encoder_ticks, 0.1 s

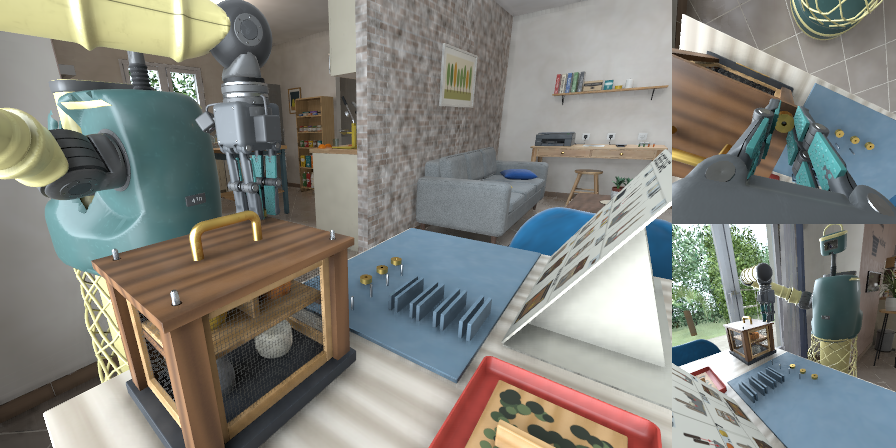R joints 128 50 66 118 -67 -85 -113, 616 -189 216, 1 -1 -100, 8 100 -1, 21. Torso joints 491. Base. Camera 970 -545 328, -49 82 -29, 86 50 -3
3504,2615,2805,3396,1289,1079,762,21,491,0,0,2048

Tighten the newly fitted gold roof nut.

3534,2607,2769,3397,1300,1102,1045,12,490,0,0,2048
